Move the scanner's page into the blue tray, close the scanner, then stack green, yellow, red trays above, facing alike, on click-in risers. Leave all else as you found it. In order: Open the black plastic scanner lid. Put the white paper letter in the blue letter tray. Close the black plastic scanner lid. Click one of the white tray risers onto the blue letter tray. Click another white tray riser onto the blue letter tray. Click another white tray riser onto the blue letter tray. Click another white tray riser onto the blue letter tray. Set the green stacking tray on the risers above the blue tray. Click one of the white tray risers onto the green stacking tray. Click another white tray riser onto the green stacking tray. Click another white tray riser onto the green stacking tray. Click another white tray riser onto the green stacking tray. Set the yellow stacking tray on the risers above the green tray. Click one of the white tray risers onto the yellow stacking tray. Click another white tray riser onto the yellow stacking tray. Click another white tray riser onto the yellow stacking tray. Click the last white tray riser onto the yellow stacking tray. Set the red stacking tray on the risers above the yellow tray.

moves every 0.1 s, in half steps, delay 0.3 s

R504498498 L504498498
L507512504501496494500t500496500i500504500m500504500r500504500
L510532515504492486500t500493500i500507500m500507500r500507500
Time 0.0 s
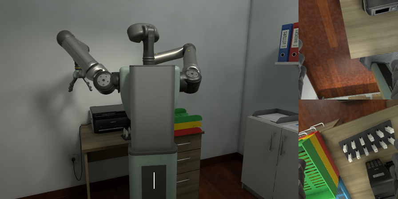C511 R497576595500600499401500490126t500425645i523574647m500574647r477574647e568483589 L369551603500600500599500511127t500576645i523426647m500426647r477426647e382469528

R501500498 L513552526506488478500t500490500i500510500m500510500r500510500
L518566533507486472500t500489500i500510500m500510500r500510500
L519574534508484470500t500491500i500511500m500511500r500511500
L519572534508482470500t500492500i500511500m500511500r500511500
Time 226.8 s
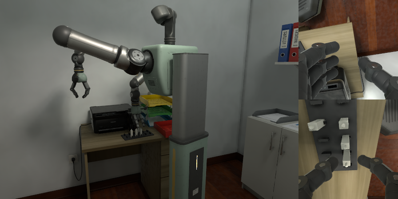C511 R472620603500600500546500411028t500476645i523602629m500522647r477602629e518502639 L388554551500600500401500489029t500524645i523478646m500478647r477477646e402472480

R507540511499502502500
R504538505
R503536499
R503530499502500501500
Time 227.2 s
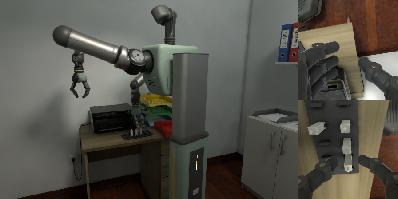C511 R473624604500600500545500411028t500476645i523602629m500522647r477602629e518505639 L388554551500600500401500489029t500524645i523478646m500478647r477477646e402472480

R503518499e499522497
Re503510502
hold
hold
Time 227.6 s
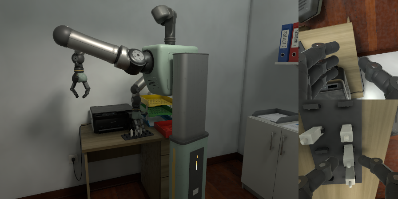C511 R474632605500600500545500411028t500476645i523602629m500522647r477602629e518511639 L388554551500600500401500489029t500524645i523478646m500478647r477477646e402472480

Rt500502500m500498500
Rt500505500m500495500
Rt500505500m500495500
Rt500505500m500495500
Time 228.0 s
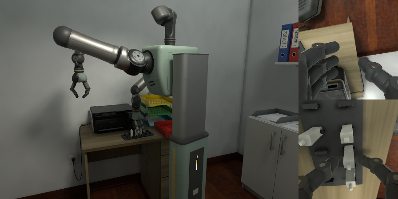C511 R474633605500600500545500411028t500476645i523602629m500522647r477602629e518512639 L388554551500600500401500489029t500524645i523478646m500478647r477477646e402472480

Rt500505500m500495500
Rt500505500m500495500
Rt500505500m500495500
Rt500506498m500491497
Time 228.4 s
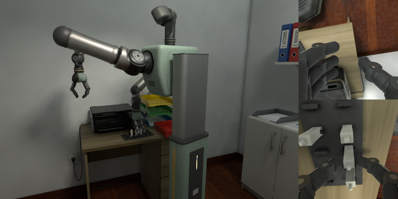C511 R473633605500600500545500411018t500481645i523602629m500517647r477602629e518512639 L388554551500600500401500489029t500524645i523478646m500478647r477477646e402472480

Rt500518491i500497502m500472485r500497503
Rt500529482i500494505m500457469r500494505
R503494499t500532479i500494505m500454463r500494505
R503474499t500532480i500494505m500453464r500494505
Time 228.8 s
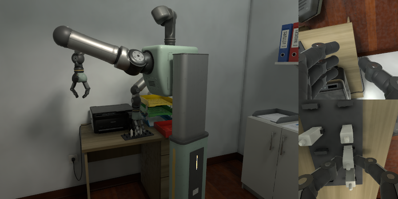C511 R474633605500600500545500411012t500484645i523602630m500514647r477602629e518512639 L388554551500600500401500489029t500524645i523478646m500478647r477477646e402472480

R504448505t500531481i500494505r500494505
R510430527500502500500t500530482i500493505r500494505
R516422548i500493505r500494504
R520422565500504500500
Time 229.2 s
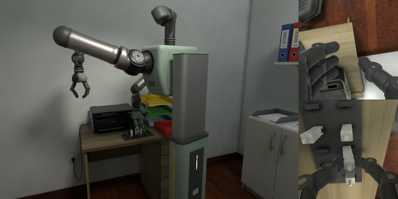C511 R474629605500600500545500411009t500487643i523595635m500513646r477596635e519511639 L388554551500600500401500489029t500524645i523478646m500478647r477477646e402472480

R521422575i500496502m500453463
R523430580500504500500
R523432585500504500500e554446522
R524436586500506500500i500496502e553448517
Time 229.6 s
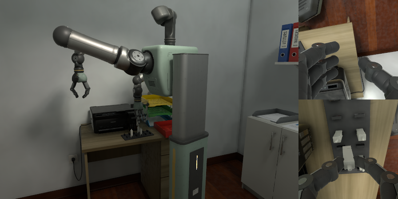C511 R476613616499600500543501410009t500487643i523588640m500513646r477586642e527499646 L388554551500600500401500489029t500524645i523478646m500478647r477477646e402472480

R523434587501506498500i500495503
R525438584501504498500
R524438586500504500500
R526438587500506500500
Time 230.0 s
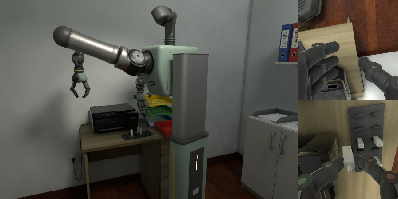C511 R480600632499600500540501408009t500487643i523585642m500513646r477585643e540487651 L388554551500600500401500489029t500524645i523478646m500478647r477477646e402472480

R524436586500506500500
R524438583500504500500
R523438585500504500500
R525442584501504498500
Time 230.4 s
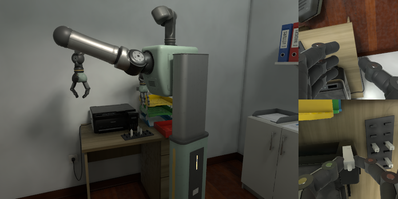C511 R486585654499600500536500407009t500487643i523581644m500513646r477585643e551479654 L388554551500600500401500489029t500524645i523478646m500478647r477477646e402472480

R524446583501506498500
R521460572e497484494
R517474558502504501500e494488494
R512488535
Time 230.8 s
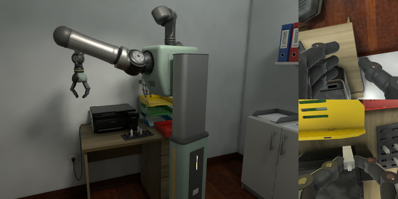C511 R490574670500600500534500406009t500487643i523581644m500513646r477585643e557473653 L388554551500600500401500489029t500524645i523478646m500478647r477477646e402473480

R506496510
hold
hold
hold
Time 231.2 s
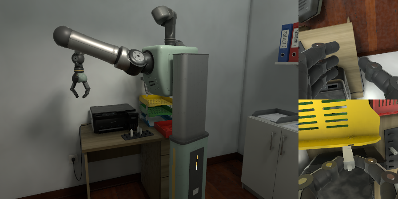C511 R493568682500600500531500405009t500487643i523581644m500513646r477585643e558470652 L388554551500600500401500489029t500524645i523478646m500478647r477477646e402472480

hold
R501500498
hold
hold
hold
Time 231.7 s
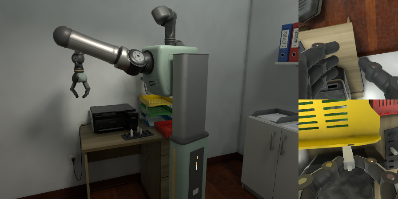C511 R493568682500600500531500405009t500487643i523581644m500513646r477585643e558470652 L388554551500600500401500489029t500524645i523478646m500478647r477477646e402472480

R501514494494500499500
R501530491488500497500
R500534493489500496500
R499528497494500499500t500530483m500452462
R501524498
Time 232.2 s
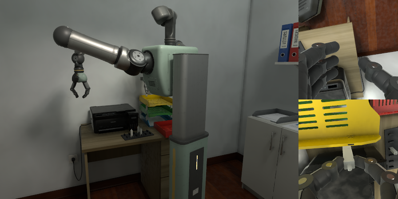C511 R492569682500600499531499405009t500487643i523581644m500513646r477585643e557471652 L388554551500600500401500489029t500524645i523478646m500478647r477477646e402472480

R504522498
R506526497
R507536500498500499500
R509546501t500531481m500454465e491536508
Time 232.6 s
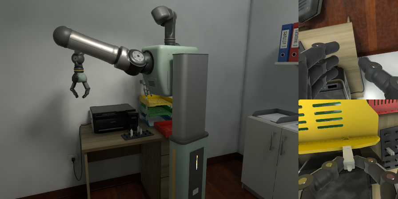C511 R491575681501600493531493405009t500487643i523581644m500513646r477585643e553475653 L388554551500600500401500489029t500524645i523478646m500478647r477477646e402472480

R513554501e496544511
hold
R506516497
hold
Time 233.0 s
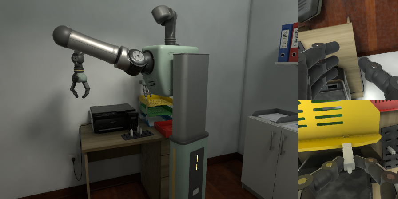C511 R490576680500600493531494405008t500487643i523581644m500513646r477585643e552478654 L388554550500600500401500489029t500524645i523478646m500478647r477477646e402472481

hold
R504510498t500524487m500462476r500503498
R504506498t500509497m500485495r500501499
R503504499t500499500m500499500r500501500
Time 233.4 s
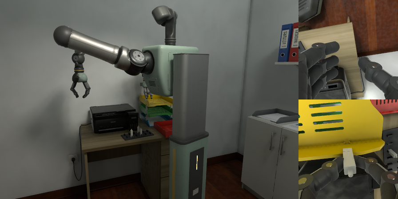C511 R492581681501600493531493405008t500487643i523581644m500513646r477585643e553481655 L388554551500600500401500489029t500524645i523478646m500478647r477477646e402472480

R503500499m500499500
Rt500499500m500499500r500502499
R503496499t500499500m500499500
R504474498t500497500i500503499m500502499r500502499
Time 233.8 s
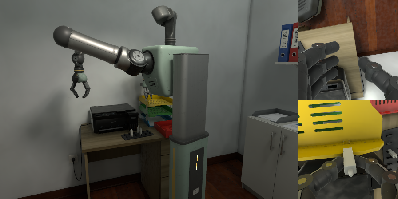C511 R492581681501600492531492405011t500486644i523581644m500515646r477583644e553481655 L388554551500600500401500489029t500524645i523478646m500478647r477477646e402472480

R503450495502502501500t500492500i500509495m500506499r500507495
R503434479502512504500t500491501i500510494m500507500r500511493
R502436457505522507500t500494501i500514490m500505500r500508495
R498474432507536511500i500512491m500502501r500511492
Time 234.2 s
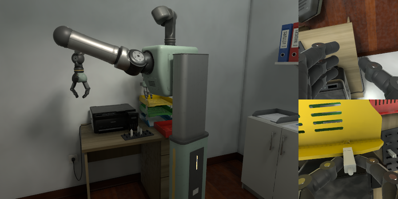C511 R492580681502600492531492405014t500485644i523581644m500516647r477585642e553480655 L388554551500600500401500489029t500524645i523478646m500478647r477477646e402472480

R495522416509546517500r500509492
R493552413510548519500i500506495
R493562417508546518500i500504496r500507494e516538512
R493568417507546516500r500507494
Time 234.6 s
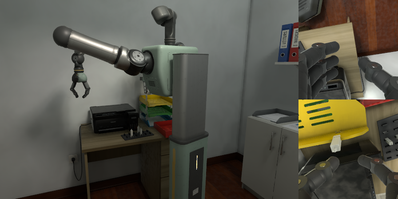C511 R491568672496600497515497401028t500477644i523596635m500522646r477595636e563475655 L388554551500600500401500489029t500524645i523478646m500478647r477477646e402472480

R494570415507546516500i500502498r500504496
R493566417509544517500i500504496
R494570415509544517500i500504496
R493570417508546518500r500501499
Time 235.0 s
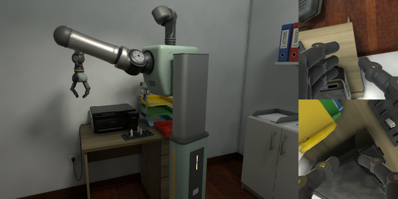C511 R489581654484598508480504402028t500477645i523600632m500523647r477601631e568483658 L388554551500600500401500489029t500524645i523478646m500478647r477477646e402472480

R493566420509544517500e410550485
R494568418509544517500
R493570417509546517500
R491570416509546517500e361562433
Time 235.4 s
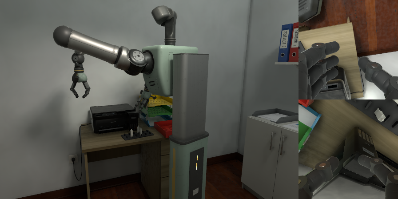C511 R487596637477595521448506415028t500477645i523599632m500523647r477602629e557494658 L388554551500600500401500489029t500524645i523478646m500478647r477477646e402472480

R492566419509544517500e349538405
R495556430508538514500e366524397
R496542447506530510500e401514408
R499524469503518506500e444506445
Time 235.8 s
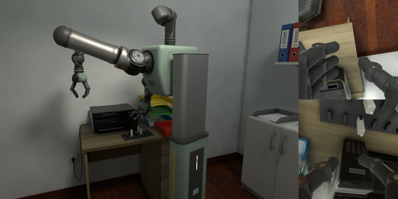C511 R485611620476590535423504436028t500477645i523599632m500523647r477603629e531507648 L388554551500600500401500489029t500524645i523478646m500478647r477477646e402472480

hold
hold
hold
hold
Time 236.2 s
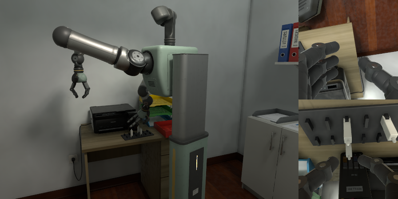C511 R483621608478587545411500455028t500477645i523599632m500523647r477603629e509510629 L388554550500600500401500489029t500524645i523478646m500478647r477477646e402472481

hold
hold
R501498498
R503498499
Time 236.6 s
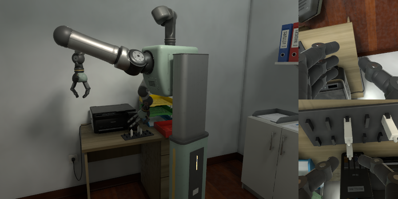C511 R483621609478587545411500455028t500477645i523599632m500523647r477603629e509510629 L388554551500600500401500489029t500524645i523478646m500478647r477477646e402472481

hold
hold
hold
R503518499
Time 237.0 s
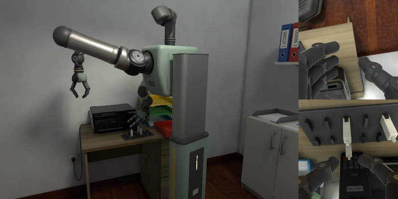C511 R483621608478587545411500455028t500477645i523599632m500523647r477603629e508510629 L388554551500600500401500489029t500524645i523478646m500478647r477477646e402472480

R501538498
R500544500
R502540501
R503534499
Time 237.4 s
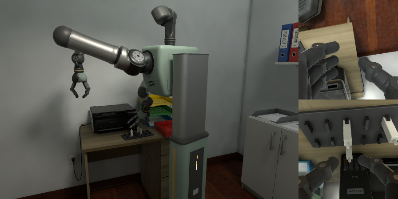C511 R483622608478587545411500455028t500477645i523599632m500523647r477603629e509511629 L388554551500600500401500489029t500524645i523478646m500478647r477477646e402472481

R503526499
R503516499
hold
hold
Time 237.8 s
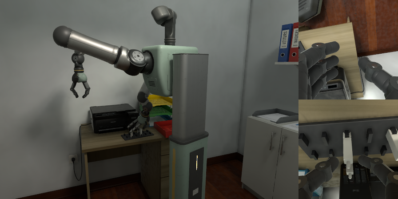C511 R483632608478587545411501455028t500477645i523599632m500523647r477603629e509518628 L388554551500600500401500489029t500524645i523478646m500478647r477477646e402472481

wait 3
R504498500
Re498496499
hold
hold
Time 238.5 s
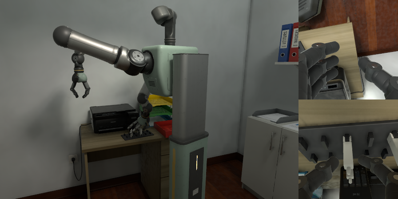C511 R483634608478587545411500455028t500477645i523599632m500523647r477603629e509520628 L388554551500600500401500489029t500524645i523478646m500478647r477477646e402472481

hold
Rt500503501i500504497m500496500
Rt500504501m500494500
Rt500505500
Rt500506500m500494500
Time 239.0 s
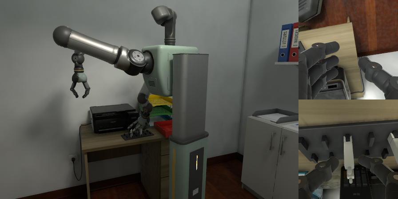C511 R483633609478587545411500455028t500477645i523599632m500523647r477603629e509519628 L388554551500600500401500489029t500524645i523478646m500478647r477477646e402472481

Rt500506500m500494500
Rt500505500m500494500
Rt500506500m500494500
Rt500506498i500499501m500490496r500499501
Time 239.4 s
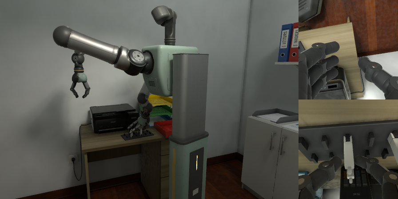C511 R483633609478587545411500455016t500482645i523603629m500516647r477603629e509519628 L388554551500600500401500489029t500524645i523478646m500478647r477477646e402472481

Rt500519490i500496503m500471483r500496504
Rt500530481i500494505m500456467r500494505
R502484501t500533479i500494505m500454463r500494505
R503460502i500494505m500453463r500494505
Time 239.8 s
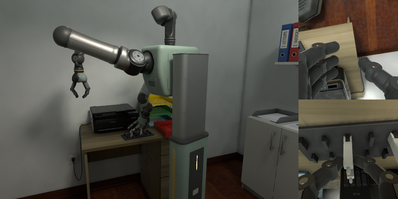C511 R483633609478587545411500455010t500485646i523603629m500513648r477603629e509519628 L388554551500600500401500489029t500524645i523478646m500478647r477477646e402472481

R510436515500502500500i500494505r500494505
R517422538i500493505r500493505e525432537
R524416558i500493505r500494504e541416554
R528418567500502500500e554416554
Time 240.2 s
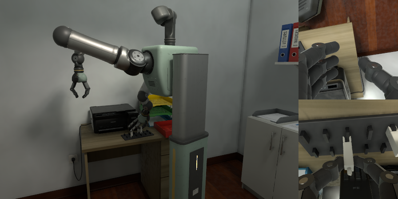C511 R483628609478587545411500455007t500488644i523595635m500512646r477596635e509517629 L388554551500600500401500489029t500524645i523478646m500478647r477477646e402472480

R530416573i500496502r500495503
R529418570500502500500i500499501r500495503
R529418570500504500500
R529418570i500498501r500496502
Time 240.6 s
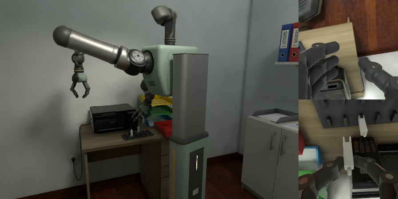C511 R488610622478587545410500456007t500488644i523588640m500512646r477589640e517500639 L388554551500600500401500489029t500524645i523478646m500478647r477477646e402472481

R528416572i500499500m500453462e600428530
R528418572502502501500
R529416574i500498501r500497501
R530420573501504498500i500496502
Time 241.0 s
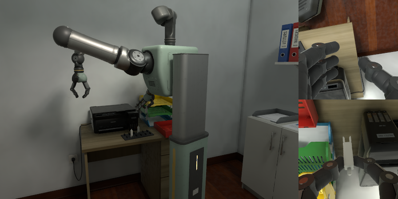C511 R493594635479587545409500458007t500488644i523587641m500512646r477584642e537484650 L388554551500600500401500489029t500524645i523478646m500478647r477477646e402472480

R532428581
R534446589500504500500i500496502r500497501
R538464598e600502503
R539478601500502500500i500497501e590522504
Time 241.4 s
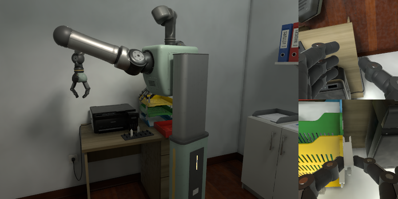C511 R499575653480587546409500460007t500488644i523584643m500512646r477580644e560471653 L388554551500600500401500489029t500524645i523478646m500478647r477477646e402472480

R539484604502504501500e582540506 L503498499
R541488605e566536501
R539490601502502501500i500498501e556534500
R541492605502504501500e546540501
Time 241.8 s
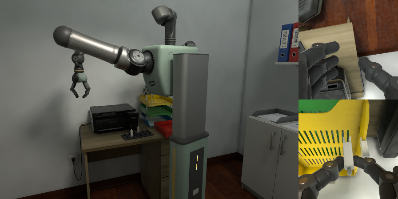C511 R507568675481587546408500461007t500488644i523580644m500512646r477578645e583472654 L388554551500600500401500489029t500524645i523478646m500478647r477477646e402472480

R541498605500504500500
R539500604
R539502604503502499500
R538504603503504499500
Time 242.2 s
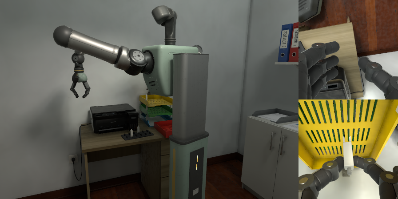C511 R515567697482587546407499464006t500488644i523578645m500512646r477578645e597480655 L388554551500600500401500489029t500524645i523478646m500478647r477477646e402472480

R539504604
R539504601502502501500
R539504604502504501500
R538504603500504500500
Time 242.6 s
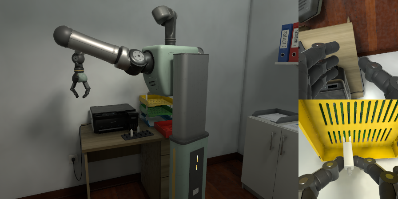C511 R523568720483587547406500466006t500488644i523577645m500512646r477578645e599484655 L388554551500600500401500489029t500524645i523478646m500478647r477477646e402472480

R534504593
R529504577502502501500
R521500551
R510496522
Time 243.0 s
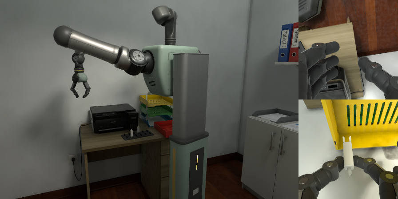C511 R531569741484587547405500468006t500488644i523577645m500512646r477578645e594487657 L388554551500600500401500489029t500524645i523478646m500478647r477477646e402472480

hold
hold
hold
hold
